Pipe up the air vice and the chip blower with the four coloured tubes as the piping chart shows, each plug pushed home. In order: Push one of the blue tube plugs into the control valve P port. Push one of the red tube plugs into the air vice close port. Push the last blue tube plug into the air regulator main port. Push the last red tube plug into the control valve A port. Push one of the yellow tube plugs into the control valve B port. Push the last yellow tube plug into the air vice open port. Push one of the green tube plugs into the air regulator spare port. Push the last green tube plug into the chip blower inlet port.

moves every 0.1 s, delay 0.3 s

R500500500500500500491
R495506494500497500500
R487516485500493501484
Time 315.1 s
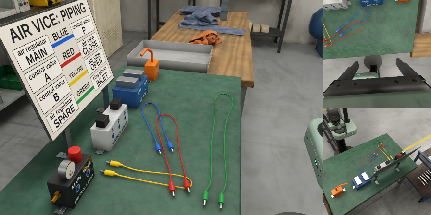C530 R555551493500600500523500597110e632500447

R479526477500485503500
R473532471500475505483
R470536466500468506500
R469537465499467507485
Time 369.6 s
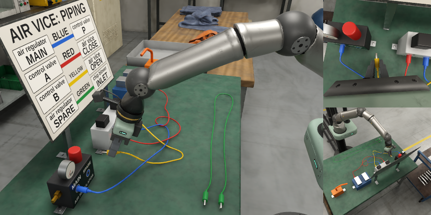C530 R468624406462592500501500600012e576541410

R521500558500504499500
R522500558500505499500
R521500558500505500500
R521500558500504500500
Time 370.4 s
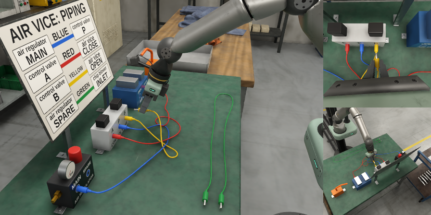C530 R487622458462593506514500599012e586524433

R509513549500504499500
R498520539501504500500
R489520524
R484515510
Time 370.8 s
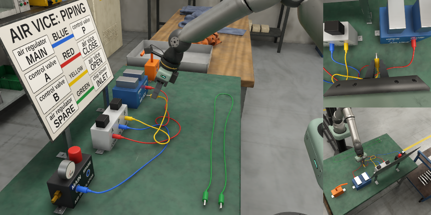C530 R497623486463593508521500598012e587524448

R487508503
R493502501
R497499501
hold
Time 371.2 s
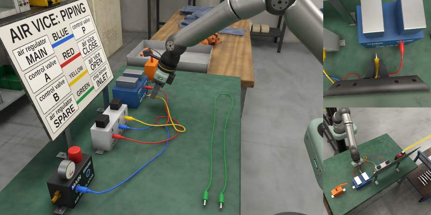C530 R493630495464593509524499597012e582530452

hold
hold
R495500501
R491500502
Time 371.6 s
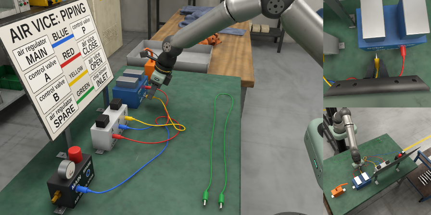C530 R491631496464593510524499597012e581532452

R490500502
R491500502
R489500503500500501500
R487500503500500502500
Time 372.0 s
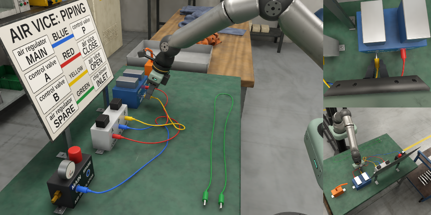C530 R488631496464593510524499597012e580533453

R481501505500500503500
R479501505501500504500
R478501505
hold
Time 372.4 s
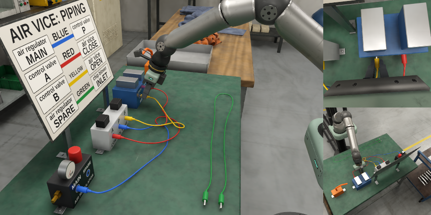C530 R485631497464593509523500597012e578536454

R488500503
R495500501502500504500
R499500500501500503500
R502499500500500502500
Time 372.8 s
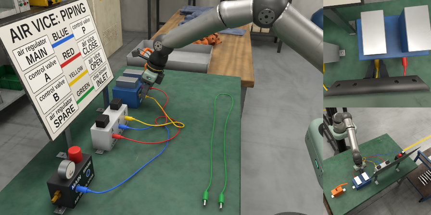C530 R484631497465593508524500597012e576539454

R502499500500500501500
hold
hold
R500500500
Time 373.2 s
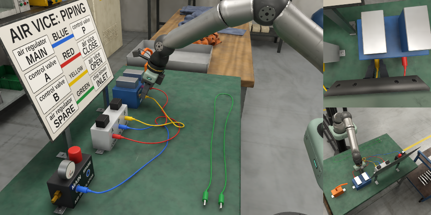C530 R484631497463593509523500597012e577537454

hold
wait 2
R500500500
hold
hold
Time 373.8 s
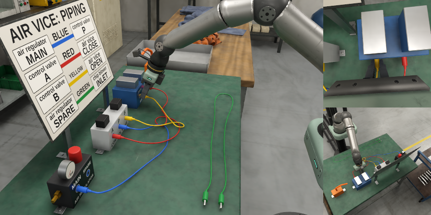C530 R484631497463593509523500597012e577537454

hold
R500500500500500500516
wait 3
R501496499
R506483496
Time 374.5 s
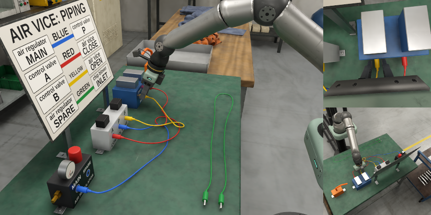C530 R484631497463593509524500597028e577537454

R512471490500498500500
R520469474500491500500
R524475458500484500500
R525485447500479499500
R524496441500477499500
